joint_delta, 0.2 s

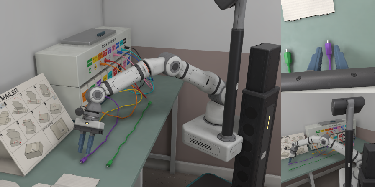R joints -76 54 53 24 50 -49, 187 793 46, -20 46 -86, 92 40 0, 24. Torso joints 345. Base. Camera -762 1444 713, 65 -67 -35, -71 -70 0

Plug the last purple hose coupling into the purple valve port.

R499511512506477494500
